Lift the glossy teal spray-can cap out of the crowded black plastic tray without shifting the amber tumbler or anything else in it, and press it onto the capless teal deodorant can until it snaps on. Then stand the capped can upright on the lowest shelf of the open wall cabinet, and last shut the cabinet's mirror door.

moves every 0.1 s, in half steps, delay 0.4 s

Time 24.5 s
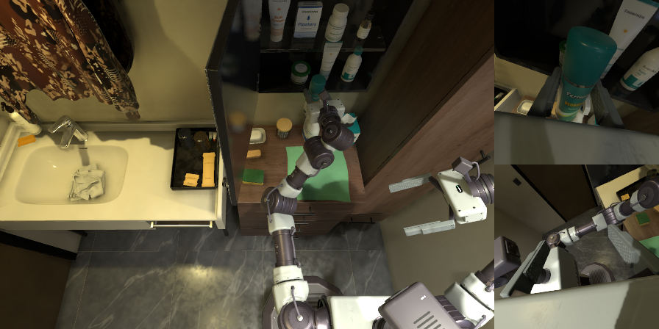C564 R583659300414550491504525597104e683673291 L555691418484522596599500516047e523732328

hold
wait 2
L473486502
L446474507
L428466509500498500500
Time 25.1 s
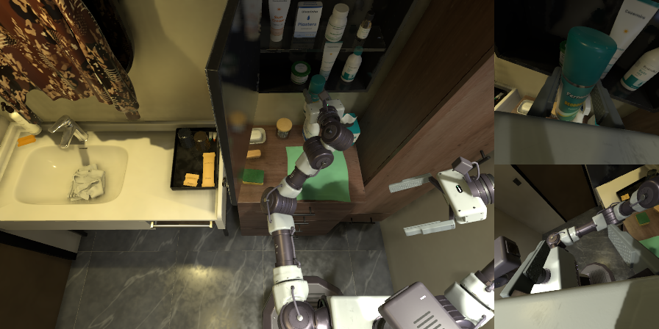C564 R583659300414550491504525597104e683673291 L555691418484522596599500516047e523732328

L427468508
L425466509500496500500
L430466511
L437468512501496501500
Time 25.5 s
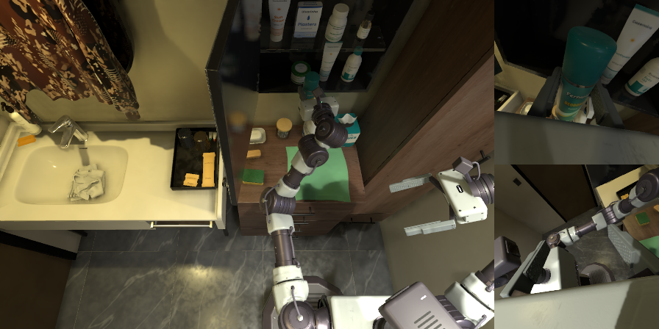C564 R584659300414550491504525597104e683673291 L548688420484522596599500516047e522732328

L445476514
L461484521
L478492526
L492498529
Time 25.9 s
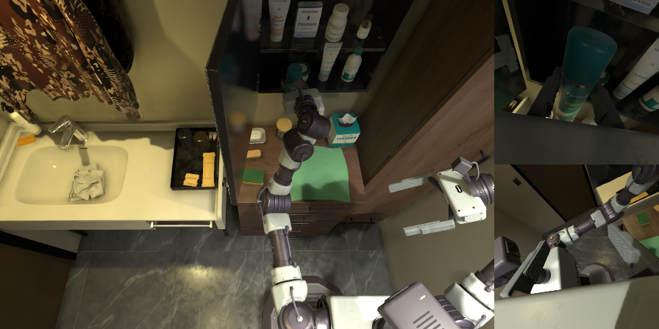C564 R583659300414550491504525597104e683673291 L533682423482523596598500518047e519729328

L497498527
L495500526e497476500
L494500527
L491498538501502499500
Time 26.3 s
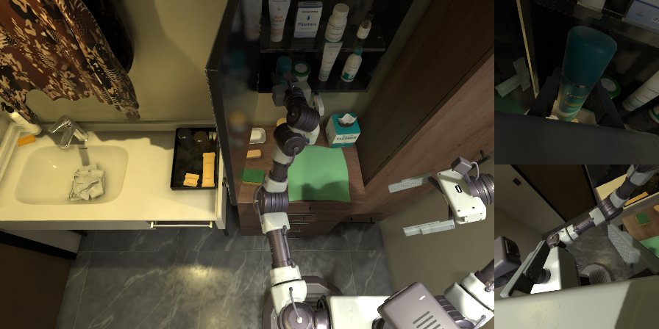C564 R583659300414550491504525597104e683673291 L526680428481522596598501519047e516724328

L492498547
L492498550500502500500
L493498545500502500500
L494500530
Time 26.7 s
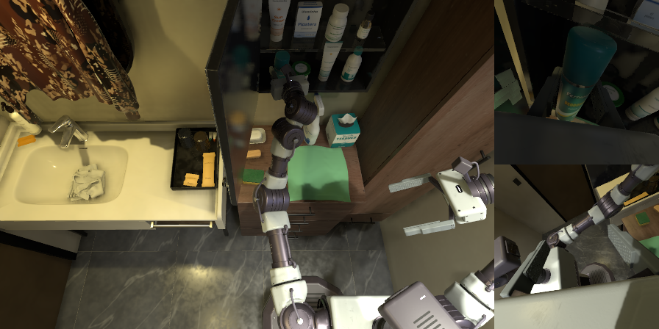C564 R583659300414550491504525597104e683673291 L525680435481522596598500519047e516720328

L498504511
hold
L497500497
hold
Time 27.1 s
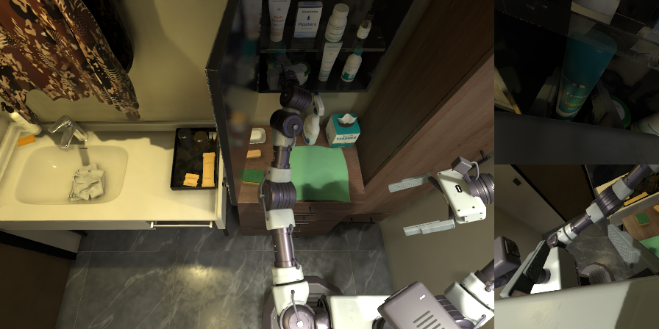C564 R583659300414550491505525597104e683673291 L524680445483523596598500518047e520710327

hold
hold
L498500496500500500515
hold
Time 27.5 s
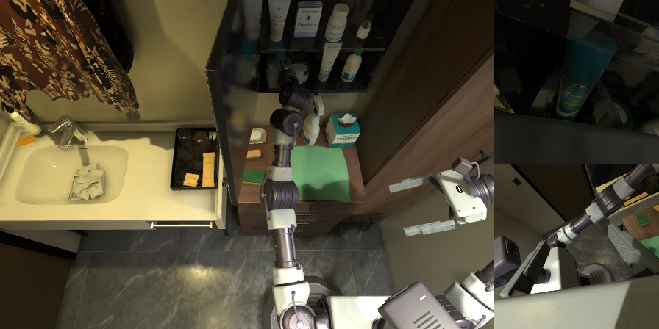C564 R583659299414550491504525597104e683673291 L523681447483522596598500518047e521708327

hold
hold
L500498494
hold
L502498480
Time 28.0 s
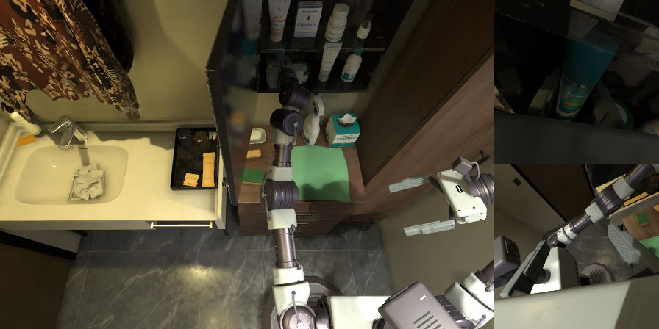C564 R583659300414550491504525597104e683673291 L523681447483523596598500518053e521708327

L507498455
L511498430
L512498418
L510498419500498500500
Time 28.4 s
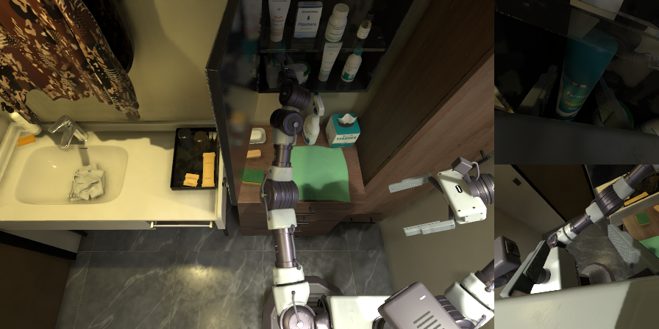C564 R583659300414550491504525597104e683673291 L523681447483523596598500518062e521708327

L511498430500496500500
L508498450
hold
L498500493
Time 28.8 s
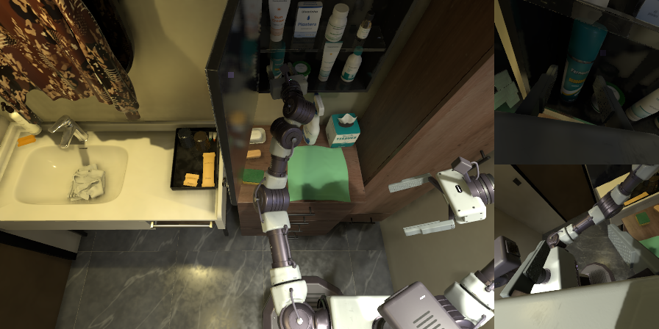C564 R583659300414550491504525597104e683673291 L526681433483522596598500518062e516720328

hold
hold
L502514486508506497500
L505530474518514495460
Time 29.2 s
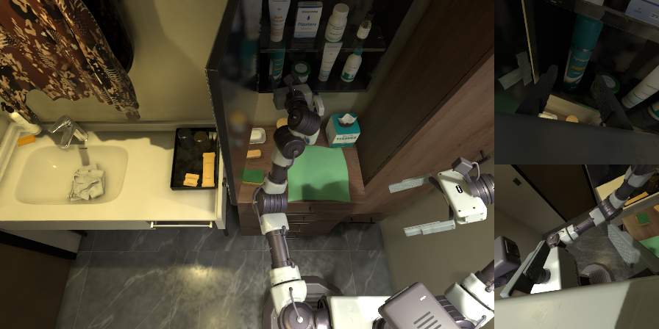C564 R583659300414550491504525597104e683673291 L527680425481522596598500519062e515726328

L505550466525520494460
L503556459529522492460
L503562450532522492460e463634454
L502564442534522490467
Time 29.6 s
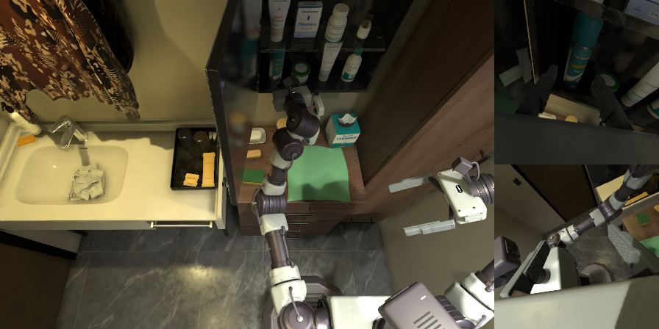C564 R583659300414550491504525597104e683673291 L528682423484519597599498517062e515729328

L498566435534522490500
L488564431535522492500
L470562427537518493500
L452558425537514493500
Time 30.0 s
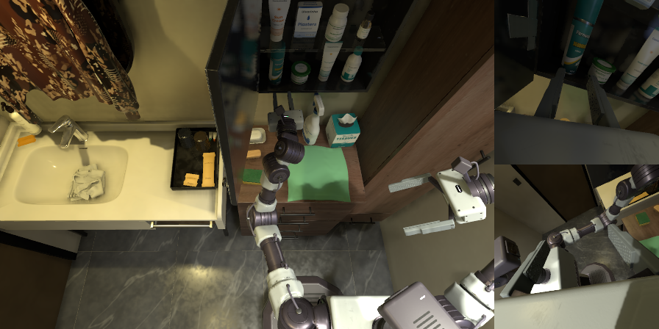C564 R583659300414550491504525597104e683673291 L528694415499499600600491501033e509754322

L433548423538510495500
L421536423539506496500
L413524423538502497500
L407518424538500497500
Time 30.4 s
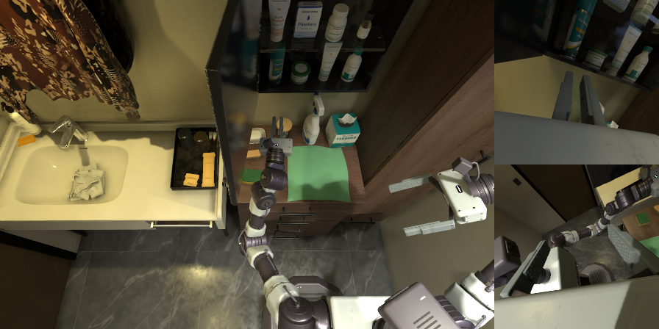C564 R583659300414550491504525597104e683673291 L525707401511476596598487485014e501779305

L404506424540498499500
L404498421540496499500
L404490418541494500500
L410478421538492500500
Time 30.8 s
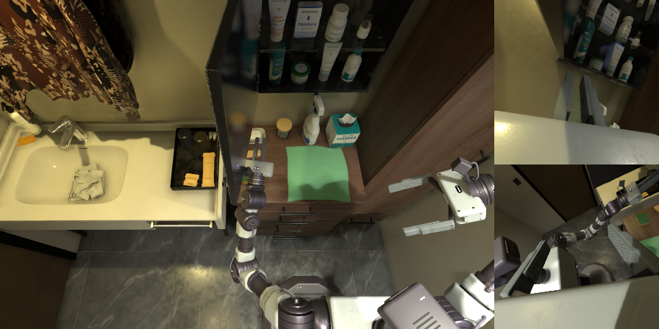C564 R583659300414550491504525597104e683673291 L508715386514452586597490479014e493794283

L439446442527494501500
L473416464517498499500
L504416479
L522440488
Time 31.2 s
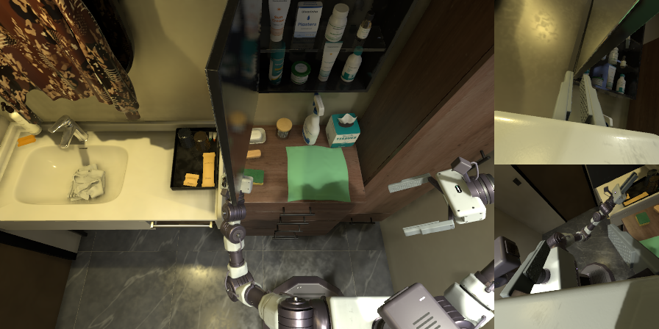C564 R583659300414550491504525597104e683673291 L489714371512430571598495479014e488799268

L535470489
L544488489
L559498484499502501500
L579498483497506503500
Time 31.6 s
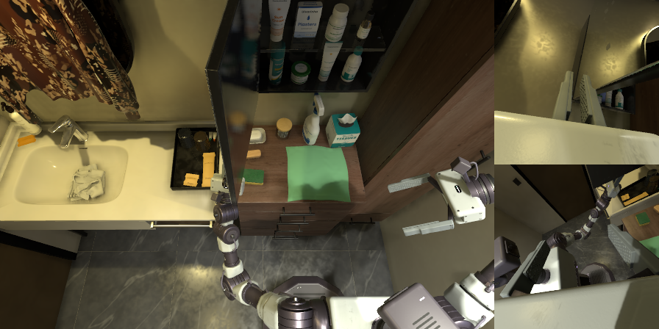C564 R583659300414550491504525597104e683673291 L484702364510424564598497481014e485796269

L594498484496508502500
L609498490494508503500
L619498496494510503500
L619498508494510503500
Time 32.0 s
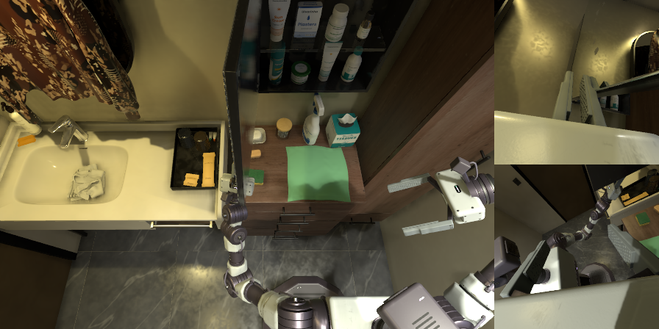C564 R583659300414550491504525597104e683673291 L492698363511424564598497480014e487797272

L617498522494510503500
L614500531496508504500
L609500542496508504500
L606500551494510503500
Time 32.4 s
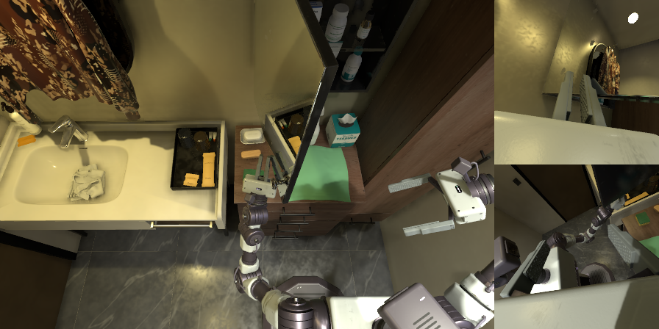C564 R583659300414550491504525597104e683673291 L516698362516427566597497474013e496800275

L598498562494510503500
L593500571494510503500
L583500578494508503500
L575500584494508503500
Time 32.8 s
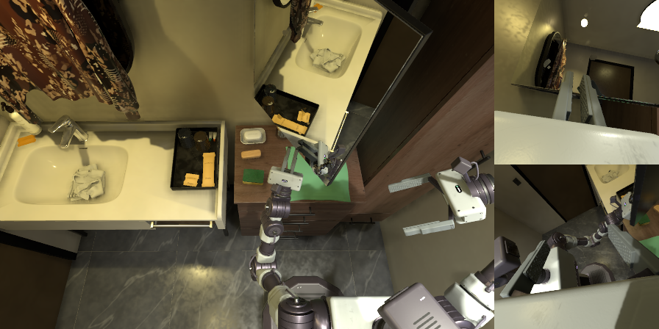C564 R583659300414550491504525597104e683673291 L538698369521429568595499469014e511801284

L563500587494508503500
L554500589494508503500
L541500582494508503500
L530498573494508503500
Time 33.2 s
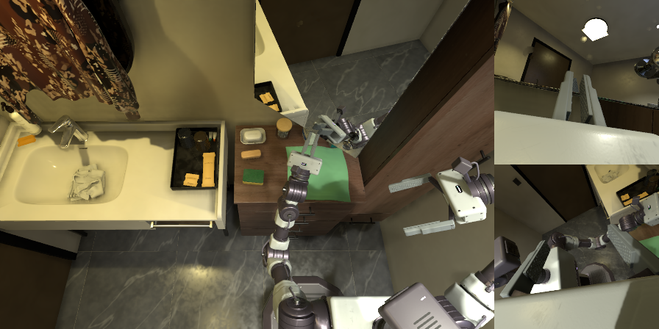C564 R583659300414550491505525597104e683673291 L557698385527432569593499463014e524795294

L517498557
L510498548496504502500
L505500541
L504498539499504501500
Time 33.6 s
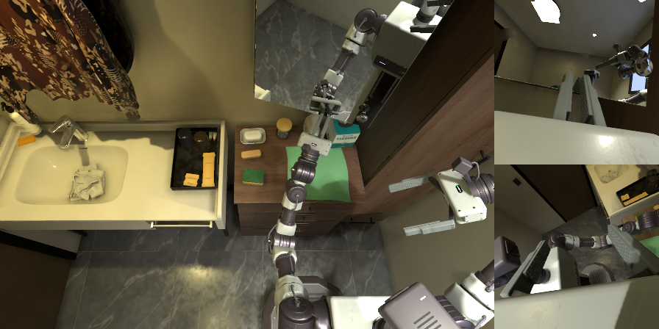C564 R583659300414550491505525597104e683673291 L568698402532435569590500457014e530786305

L504500534
L502500527499502501500
L501500520
L499498518497502500500
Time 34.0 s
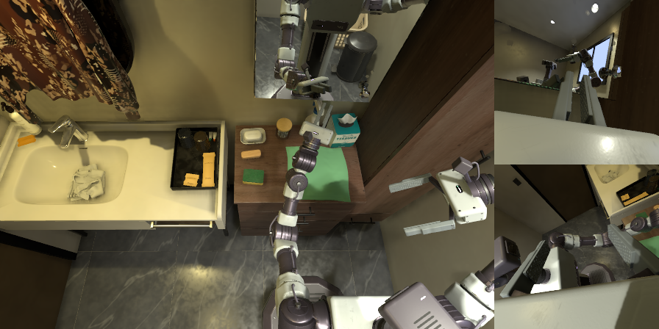C564 R583659300414550491504525597104e683673291 L571698413535437569589500455014e531779311

L500496511
hold
hold
L497498497
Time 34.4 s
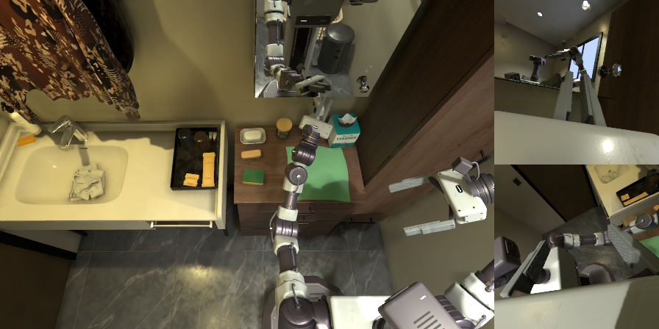C564 R583659300414550491504525597104e683673291 L572699419537438569589501454014e531774314

hold
L497506483500500500540
L497520456500500500540
L498536429500500500540
L497542412501500501540
L496538417501500501540
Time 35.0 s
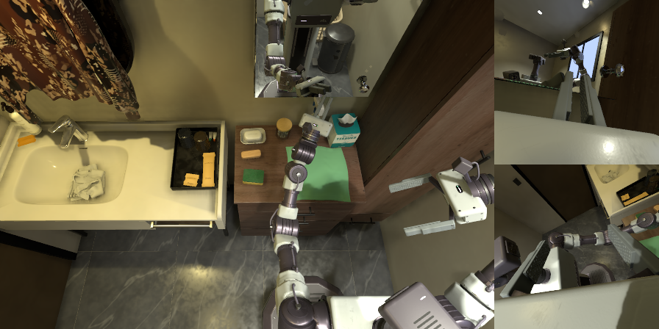C564 R583659300414550491504525597104e683673291 L572698420537438569588500453014e531772315

L497532434501500499540
L499520458501500499532
L501508479
hold
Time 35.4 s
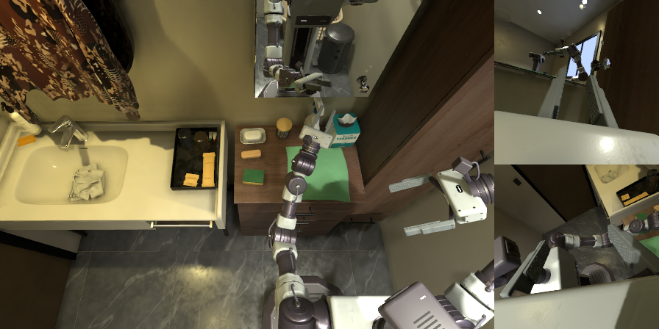C564 R583659300414550491504525597104e683673291 L572705408537439570588500453039e530784307

hold
hold
L497498497
hold
